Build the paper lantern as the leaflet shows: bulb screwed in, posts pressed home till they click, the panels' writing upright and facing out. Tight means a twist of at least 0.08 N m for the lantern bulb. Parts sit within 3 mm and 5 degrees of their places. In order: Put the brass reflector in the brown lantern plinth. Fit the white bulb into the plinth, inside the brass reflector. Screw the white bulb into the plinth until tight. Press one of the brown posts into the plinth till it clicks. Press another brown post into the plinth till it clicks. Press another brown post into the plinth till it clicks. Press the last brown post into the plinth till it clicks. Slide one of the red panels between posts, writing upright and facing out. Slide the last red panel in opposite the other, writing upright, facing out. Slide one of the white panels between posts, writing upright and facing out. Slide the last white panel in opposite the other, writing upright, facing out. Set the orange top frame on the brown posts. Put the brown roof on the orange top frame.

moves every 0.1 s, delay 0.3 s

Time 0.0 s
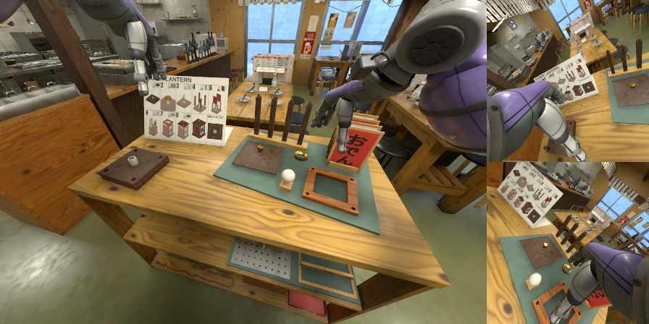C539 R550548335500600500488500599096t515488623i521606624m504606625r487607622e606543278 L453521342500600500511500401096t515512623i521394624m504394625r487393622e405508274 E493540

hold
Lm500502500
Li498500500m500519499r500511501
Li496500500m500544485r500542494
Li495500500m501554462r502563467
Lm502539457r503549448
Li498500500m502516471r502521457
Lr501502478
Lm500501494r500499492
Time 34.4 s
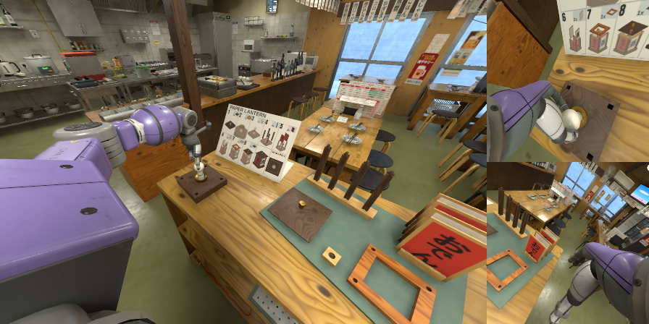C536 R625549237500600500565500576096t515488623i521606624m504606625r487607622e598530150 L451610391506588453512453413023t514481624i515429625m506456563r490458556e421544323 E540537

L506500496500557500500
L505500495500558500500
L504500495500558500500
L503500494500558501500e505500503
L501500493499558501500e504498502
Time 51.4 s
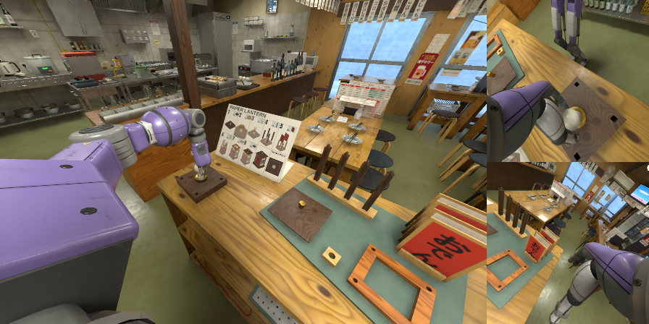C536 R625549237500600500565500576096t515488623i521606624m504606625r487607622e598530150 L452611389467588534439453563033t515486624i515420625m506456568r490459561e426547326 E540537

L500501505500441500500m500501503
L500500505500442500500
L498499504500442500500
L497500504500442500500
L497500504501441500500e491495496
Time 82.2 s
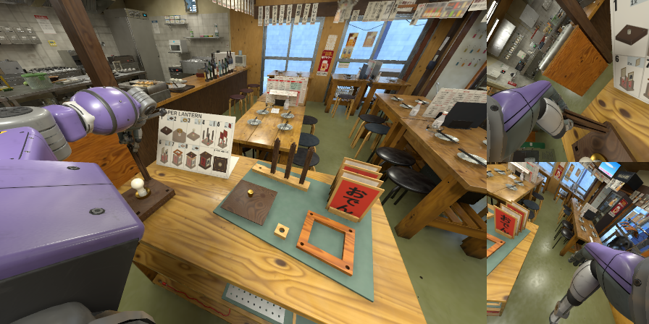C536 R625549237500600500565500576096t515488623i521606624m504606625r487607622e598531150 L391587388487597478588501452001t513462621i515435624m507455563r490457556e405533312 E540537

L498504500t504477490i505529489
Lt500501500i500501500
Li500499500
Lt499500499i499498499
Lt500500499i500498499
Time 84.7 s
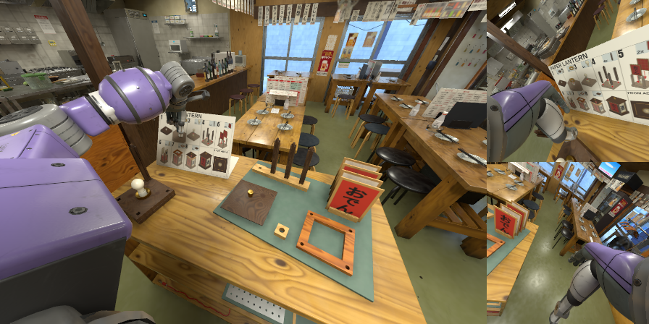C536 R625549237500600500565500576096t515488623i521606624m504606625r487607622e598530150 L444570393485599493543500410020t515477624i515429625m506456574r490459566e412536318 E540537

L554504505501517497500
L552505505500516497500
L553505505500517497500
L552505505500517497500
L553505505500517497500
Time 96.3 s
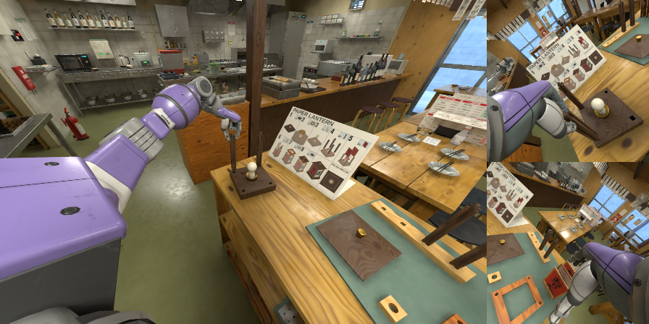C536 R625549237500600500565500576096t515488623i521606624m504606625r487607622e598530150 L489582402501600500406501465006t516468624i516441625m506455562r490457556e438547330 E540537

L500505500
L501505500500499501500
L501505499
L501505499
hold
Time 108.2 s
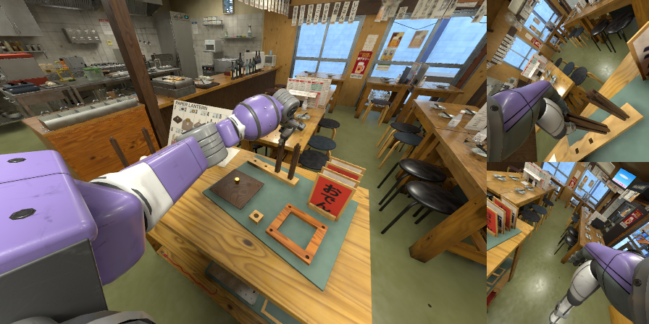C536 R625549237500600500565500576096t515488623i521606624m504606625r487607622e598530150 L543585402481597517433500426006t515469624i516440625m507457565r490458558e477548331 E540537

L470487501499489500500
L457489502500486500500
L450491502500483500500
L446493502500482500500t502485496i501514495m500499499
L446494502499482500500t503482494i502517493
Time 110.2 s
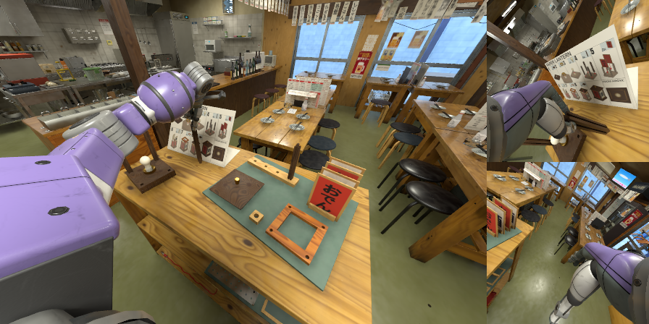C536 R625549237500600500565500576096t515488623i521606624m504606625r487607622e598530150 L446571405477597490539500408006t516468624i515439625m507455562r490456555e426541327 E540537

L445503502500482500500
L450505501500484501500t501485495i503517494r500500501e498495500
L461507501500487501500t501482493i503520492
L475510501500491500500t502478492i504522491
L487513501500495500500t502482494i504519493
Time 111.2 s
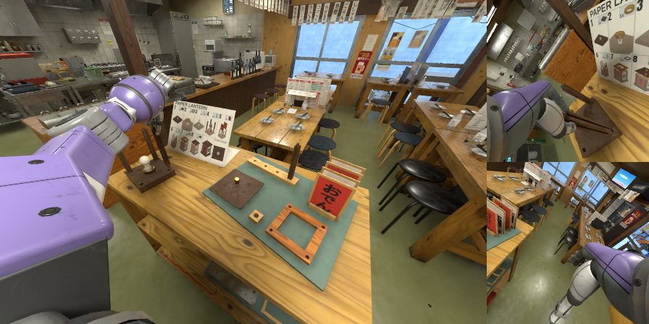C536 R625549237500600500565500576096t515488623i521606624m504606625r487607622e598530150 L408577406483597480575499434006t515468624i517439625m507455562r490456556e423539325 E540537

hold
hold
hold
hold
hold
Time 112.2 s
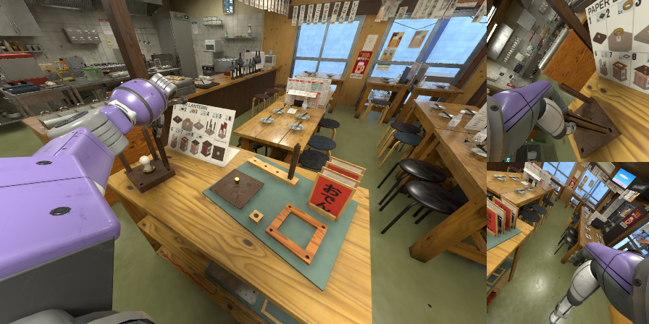C536 R625549237500600500565500576096t515488623i521606624m504606625r487607622e598530150 L408580406483597481575500433006t515468624i516439625m507455562r490456556e422540324 E540537

L500501499501501499500
hold
hold
hold
hold
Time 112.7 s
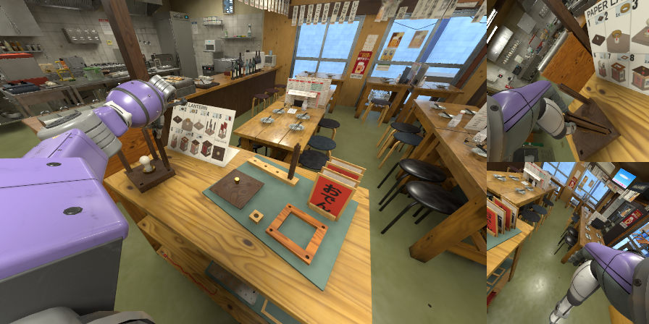C536 R625549237500600500565500576096t515488623i521606624m504606625r487607622e598530150 L408581406483597483573501432006t515468624i516439625m507455562r490456556e419540323 E540537

hold
hold
hold
hold
L500501500
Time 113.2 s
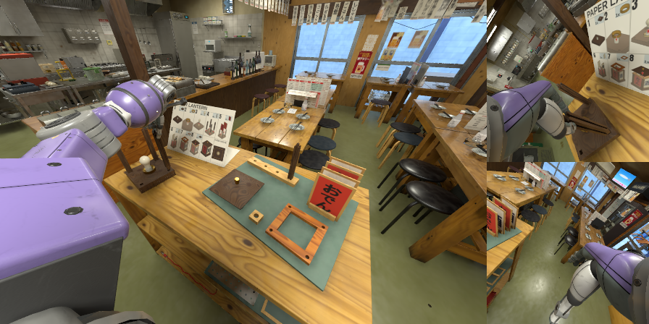C536 R625549237500600500565500576096t515488623i521606624m504606625r487607622e598530150 L408581406483597483573501432006t515468624i516439625m507455562r490456556e419540323 E540537

L499502500
L499502500
L499503500
L499504500
L500505500
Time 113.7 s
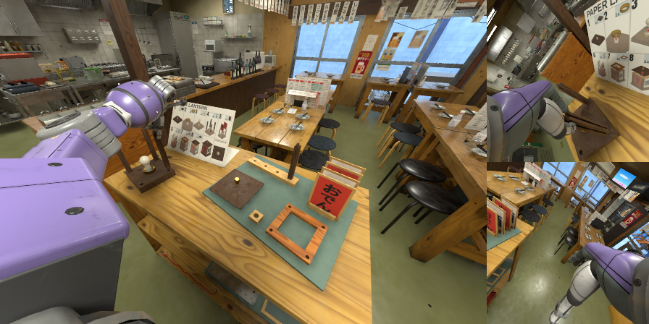C536 R625549237500600500565500576096t515488623i521606624m504606625r487607622e598530150 L407581406483597483573501432006t515468624i516439625m507455562r490456556e419540323 E540537

L500506500
L500506500
L500505500500500501500
L501505500
L502506500
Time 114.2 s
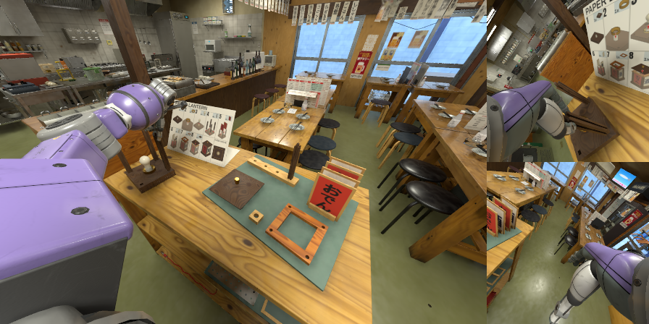C536 R625549237500600500565500576096t515488623i521606624m504606625r487607622e598530150 L407584406483597483573501432006t515468624i516439625m507455562r490456556e419541323 E540537

L501505500
hold
Lt502486496i503515495
Lt502483495i503518493
Lt502480493i503521491
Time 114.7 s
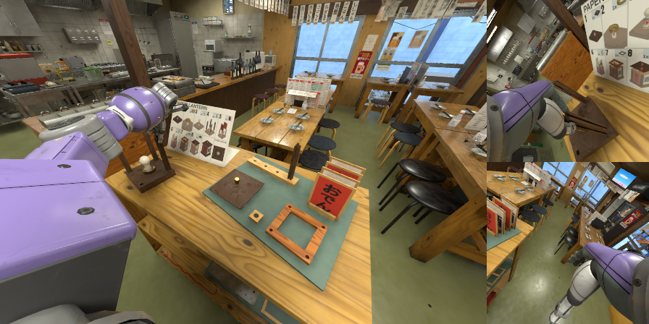C536 R625549237500600500565500576096t515488623i521606624m504606625r487607622e598530150 L408586406482597483573501432006t515468624i516439625m507455562r490456556e419541323 E540537

L500502501500499500500t504468486i506532484m500500501r500501500
L500505500t507454473i510543471
L500507500t508452471i511545468
L500508500
L500510501t508456472i511547467
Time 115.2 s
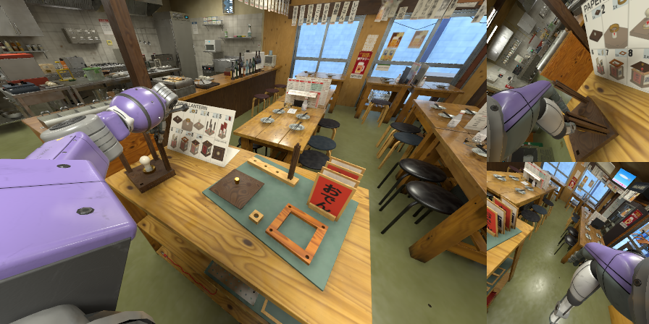C536 R625549237500600500565500576096t515488623i521606624m504606625r487607622e598530150 L408586406483597483574502432005t515468624i516441625m507455563r490457556e419541323 E540537

L500512501t508460475
L500513500
L499515501t508460473m500500499
L498515502
L498515502
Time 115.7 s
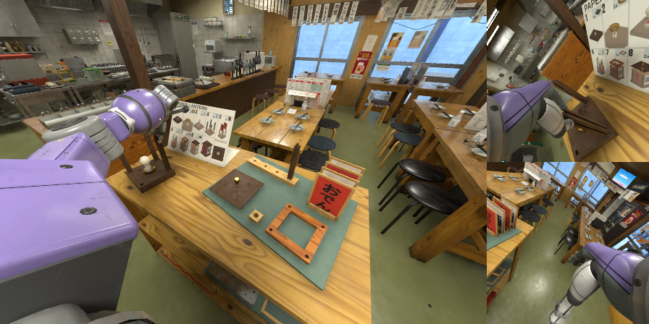C536 R625549237500600500565500576096t515488623i521606624m504606625r487607622e598531151 L408587407482597484574502433001t514461622i515435625m507455563r490457556e419542324 E540537

L498502502499500500500
hold
hold
hold
hold
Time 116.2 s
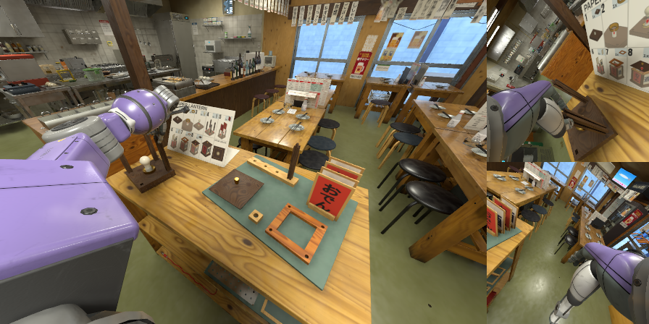C536 R625549237500600500565500576096t515488623i521606624m504606625r487607622e598530150 L408587406482597484574503433001t514460621i515434625m507455562r490457556e419542323 E540537

hold
L498504500499500499500t504476488i506532487
L498505500t500498499i500503499
Lt500501500i500499500
L498505500499500500500i500498500
Lt500500499i500498500
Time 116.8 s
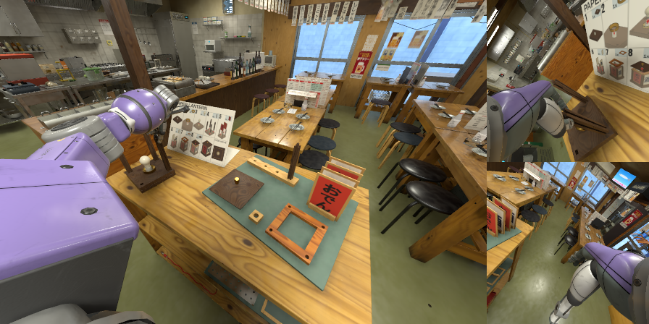C536 R625549237500600500565500576096t515488623i521606624m504606625r487607622e598530150 L408587406482597484574502433001t514461621i515434625m507455562r490457556e419542323 E540537

Lt500500499i500497500
L499503500t500509501i500494500m500502504r500501503
L499501500t501513502i500496500m499501509r500501505
L499493500i500499500m499501512r500501505
L498483500t501505501i500502500m499500511r500501505
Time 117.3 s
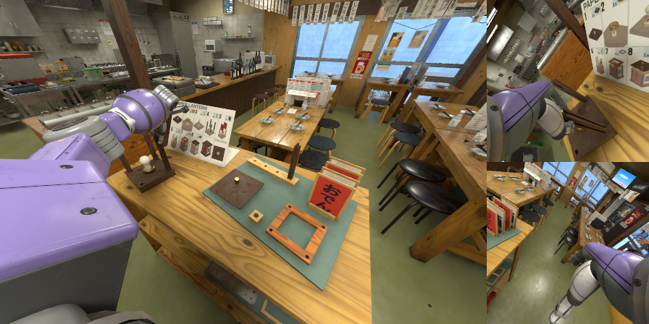C536 R625549237500600500565500576096t515488623i521606624m504606625r487607622e598530150 L408588406483597483574502433008t514465622i515430625m507455561r490457556e420542323 E540537

L499473500500501500500t500501501i500503501m500500505r500501505
L503469499500503499500
L514473498501507499500
R500501500 L526479497501510499500
L539484496501513499500
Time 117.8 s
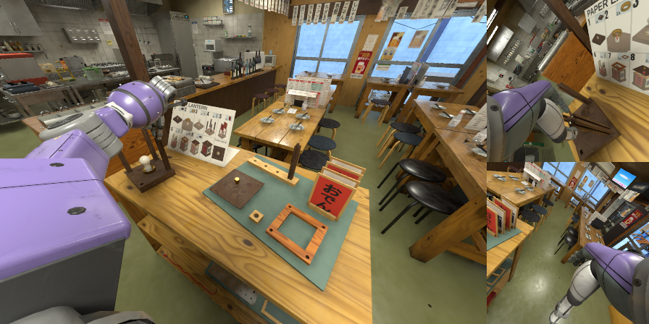C536 R625549237500600500565500576096t515488623i521606624m504606625r487607622e598530150 L408579406482597483573501432020t515477624i515429626m506457574r490459564e420540323 E540537

L548488495501515498500
L552494495501516498500r500500501
L554497494501516497500
L554499494500516497500
L554500494500516497500
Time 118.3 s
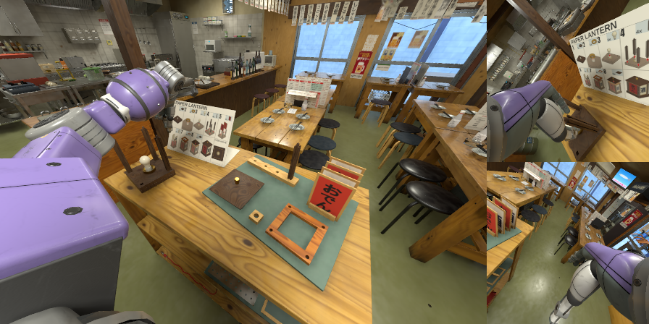C536 R625549237500600500565500576096t515488623i521606624m504606625r487607622e598530150 L428570404482598490554502416019t515477624i515430626m506457574r490459566e417538322 E540537

L555501494501516497500e510503506
L555502494501516497500e512503507
L552503495500516497500e515505508
L553504495500516497500e517507508
L554504495500516497500
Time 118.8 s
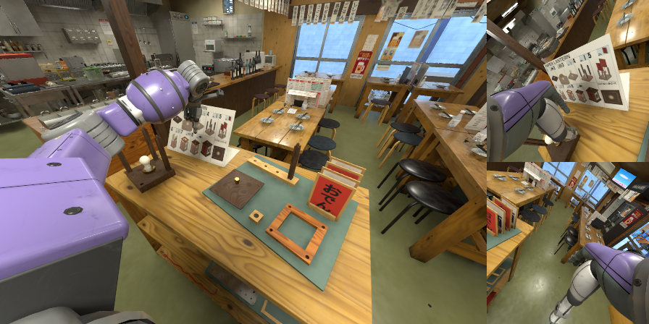C536 R625549237500600500565500576096t515488623i521606624m504606625r487607622e598530150 L454570401484599496531501405019t515477624i515430626m506457574r490459566e420540324 E540537

L553504495500516498500
L554504494500516497500
L554504494500516497500
L553505495500516497500
L554505495500516497500
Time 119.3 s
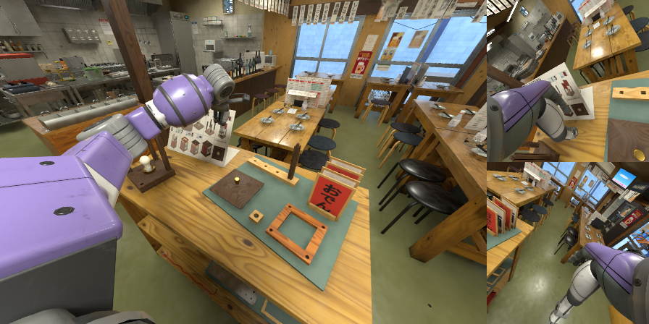C536 R625549237500600500565500576096t515488623i521606624m504606625r487607622e598530150 L485572398488599500499500400019t515477624i515430626m506457574r490459566e433544329 E540537

L553505495499516497500
L553505495499516498500e530502506
L553504495499516498500
L554504494499516497500
L553504495499516497500
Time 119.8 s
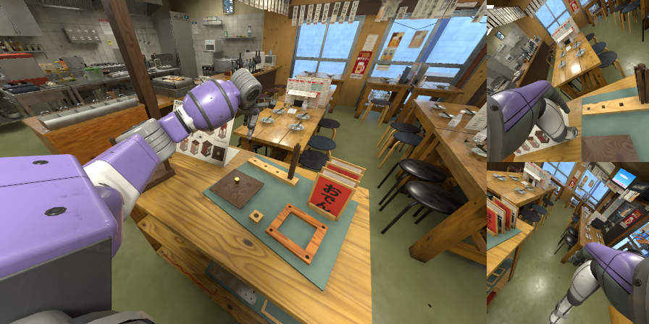C536 R625549237500600500565500576096t515488623i521606624m504606625r487607622e598530150 L510574395493600502473500404019t515477624i515430626m506457574r490459566e445548332 E540537

L552504495499516497500
L551502495499515498500
L551502495499515498500
L543501496499513498500
L531501497499509498500
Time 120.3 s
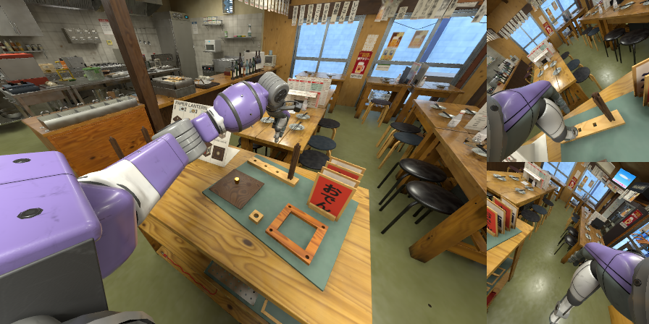C536 R625549237500600500565500576096t515488623i521606624m504606625r487607622e598530150 L538576392497600501447499415019t515477624i515430626m506457574r490459566e463548333 E540537

L516500498500505499500
L505500499
hold
hold
hold
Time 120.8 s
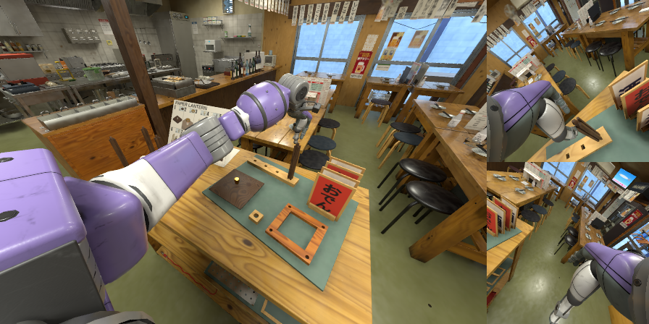C536 R625549237500600500565500576096t515488623i521606624m504606625r487607622e598530150 L555576390499600500433499426019t515477624i515430626m506457574r490459566e480546331 E540537

L500512501500499499500
L500523501
L500527500500500499500
L501522500
L500513500
hold
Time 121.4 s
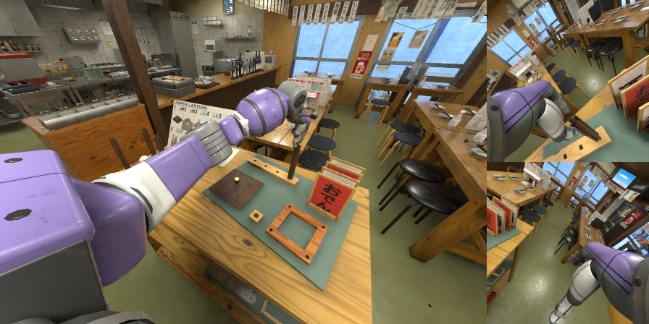C536 R625549237500600500565500576096t515488623i521606624m504606625r487607622e598530150 L555584391500600500433500426019t515477624i515430626m506457574r490459566e479550331 E540537

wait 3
Lt500495500i500507500
hold
Lt500495500i500507500
Lt500495500i501507500
Lt500496500i501507500
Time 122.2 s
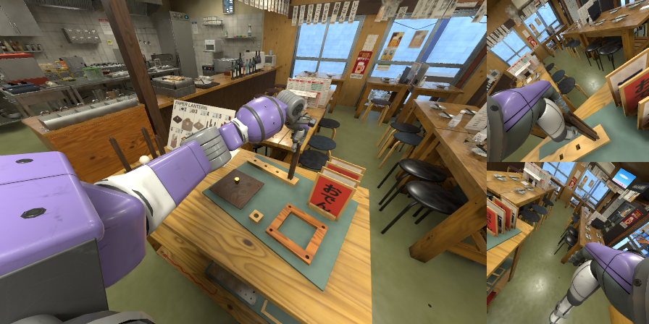C536 R625549237500600500565500576096t515488623i521606624m504606625r487607622e598530150 L555587391501600500433500426015t515474624i515433626m506457574r490459566e478551330 E540537

Lt500500499i500503499
Lt501490497i502512496m500500499r500500499
Lt502479493i503520491m500500497r500500497
Lt503471489i505527487
Lt503471489m500500497r500500497
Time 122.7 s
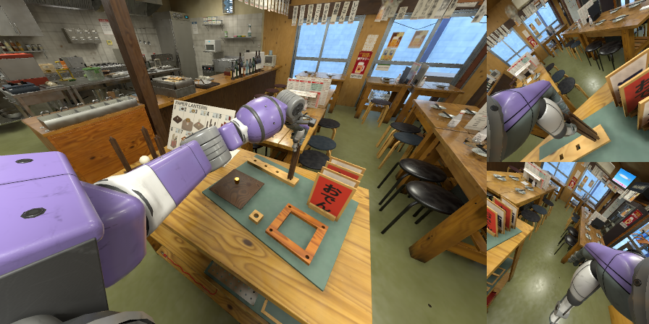C536 R625549237500600500565500576096t515488623i521606624m504606625r487607622e598530150 L555587391501600500433500426009t515472624i515440626m506457574r490459566e478551330 E540537

Lt503470488m500500497r500500497
Lt504471488i505527487m500500497
Lm500500497r500500497
Lt504478493i503520492m500500497
Lt503486496i502513495m500500497r500499497
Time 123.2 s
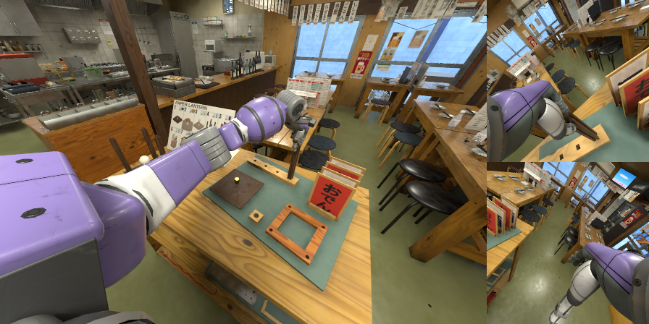C536 R625549237500600500565500576096t515488623i521606624m504606625r487607622e598530150 L555587391501600500433500426006t514470624i517442625m506456570r490459562e478551330 E540537

L500493500m500500497r500499497
L500480500m500500497e500487502
L500471500r500499498
L500470500m500499498
L500480499
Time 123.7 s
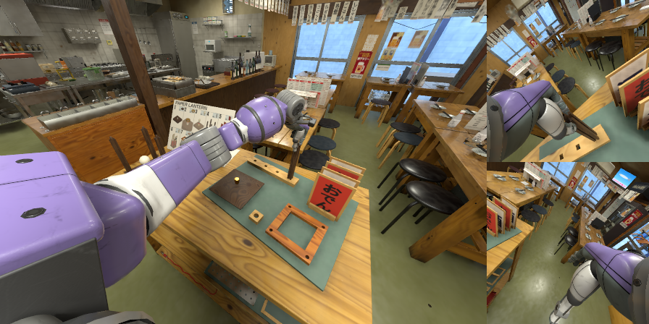C536 R625549237500600500565500576096t515488623i521606624m504606625r487607622e598530150 L555585391501600500433500426006t515470624i516441625m506456565r490458557e478549331 E540537

L501489500
hold
hold
hold
B500499504
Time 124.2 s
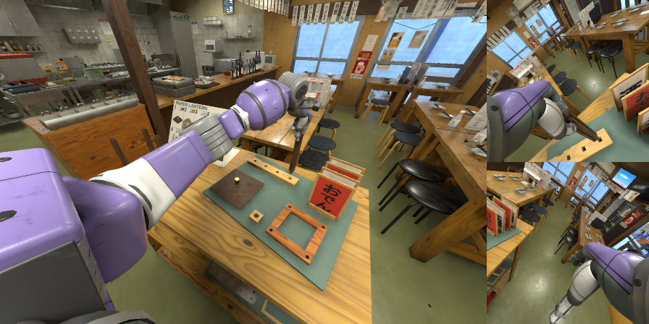C536 R625549237500600500565500576096t515488623i521606624m504606625r487607622e598530150 L555575391501600500433500426007t515470624i516441625m506455563r490457556e479545331 E540537

B500495516
B500489534
B501484551
L501500499 B502480562
B502478567
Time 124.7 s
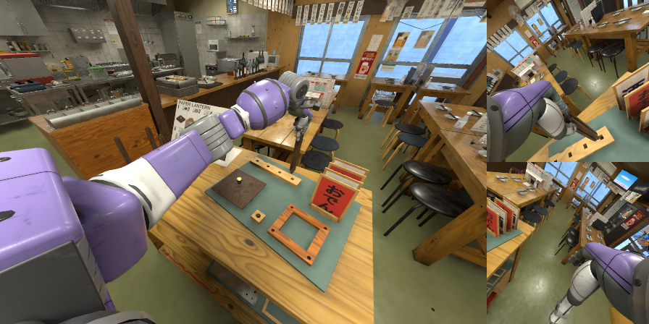C537 R625549237500600500565500576096t515488623i521606624m504606625r487607622e599530150 L556575391501600500433500426007t515470624i516441625m506455563r490457556e480545331 E540537

B501479567
B501482560
B501485550
B501490533
B500495516
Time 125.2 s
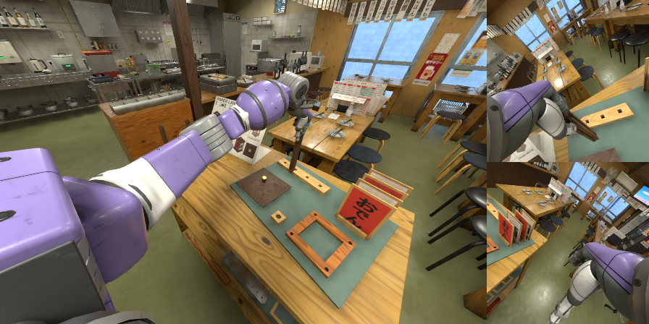C536 R625549237500600500565500576096t515488623i521606624m504606625r487607622e596531148 L555575391501600500433500426007t515470624i516441625m506455563r490457556e481545332 E540537

hold
hold
hold
hold
hold
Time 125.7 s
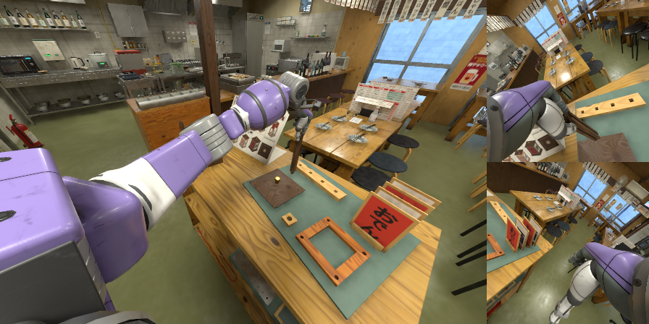C536 R625549237500600500565500576096t515488623i521606624m504606625r487607622e598530150 L556575391501600500433500426007t515470624i516441625m506455563r490457556e479545331 E540537

hold
hold
L488500503500496500500
L475500506500492500500
L461499509500489500500t502484495i502515495r500499500
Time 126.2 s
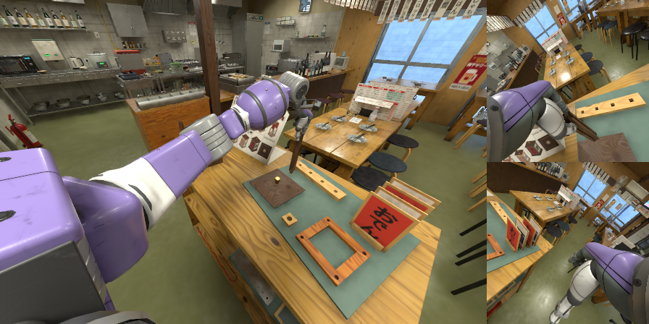C536 R625549237500600500565500576096t515488623i521606624m504606625r487607622e598530150 L556575391501600500433500426007t515470624i516441625m506455563r490457556e479545331 E540537

L454499510499487500500
L449498511499485500500t502482494i503516494
L449498511500485500500t502483495
L447497511500484500500t502481494i503518493
L447498511499484501500
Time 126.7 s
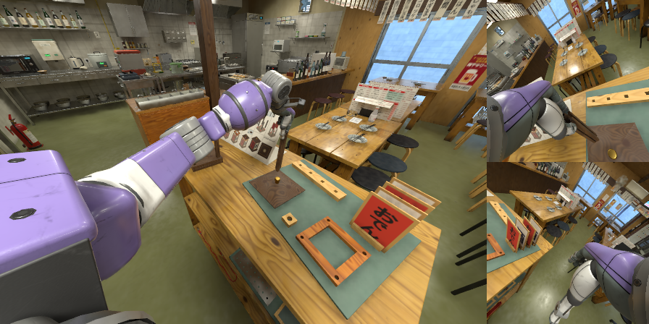C536 R625549237500600500565500576096t515488623i521606624m504606625r487607622e598530150 L536574395501600500450500414007t515469624i516441626m506455563r490457556e464548333 E540537

L449498511499485501500e468495497
L448498512500485500500
L447497512500484500500
L448497512499484500500
L448497511499485501500
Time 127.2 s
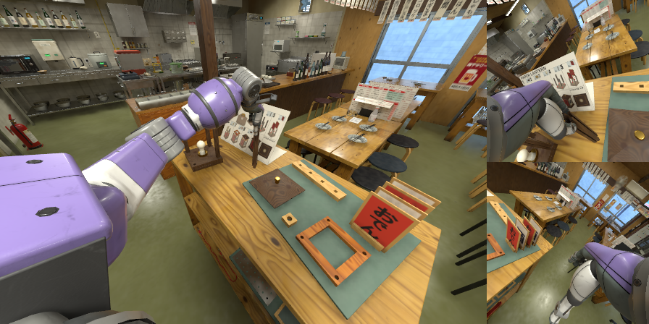C536 R625549237500600500565500576096t515488623i521606624m504606625r487607622e598530150 L511573401500600500473500404007t515469624i516441626m506455563r490457556e449547333 E540537

L448497511500485501500
L447498512500484500500
L447498512500484500500
L448498512500484500500
L449499511500484501500
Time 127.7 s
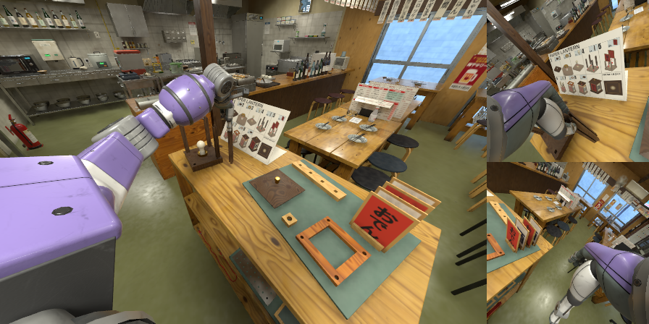C536 R625549237500600500565500576096t515488623i521606624m504606625r487607622e598530150 L484572407500600500501500400007t515469624i516441626m506455563r490457556e435545330 E540537

L449499511500485501500
L447499511500484500500e489492496
L449501511500485500500e492493497
L453503510500486500500e495495498
L465507508500489500500t503480493i504519492
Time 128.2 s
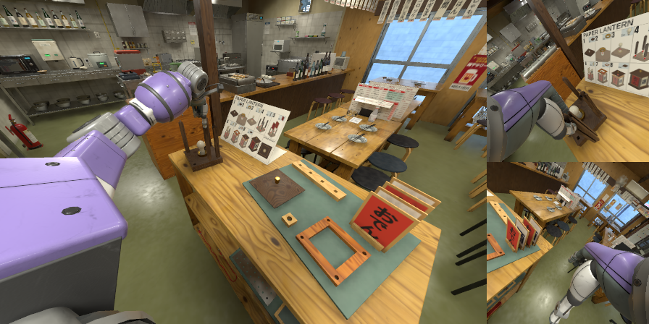C536 R625549237500600500565500576096t515488623i521606624m504606625r487607622e598530150 L456571413501600499530499404007t515469624i516441626m506455563r490457556e427543327 E540537

L474509506500491501500t503478493i504521492
L487512503500495501500t503477492i503522491
L496513501t502485495i499515494
L499511500t503487496i498515494
L500508500
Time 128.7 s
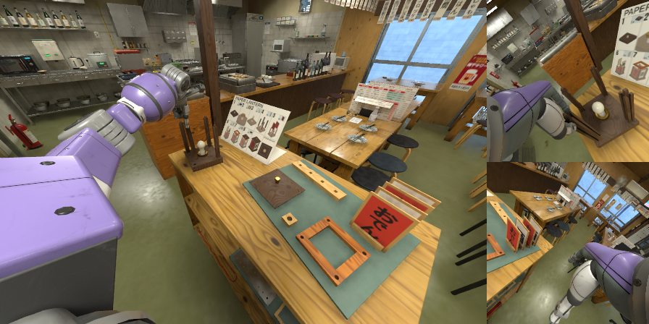C536 R625549237500600500565500576096t515488623i521606624m504606625r487607622e598530150 L437574418501600499549499413006t515469624i519441626m506455563r490457556e425541326 E540537

L500506500i502514495
L501506500
hold
hold
L500500500
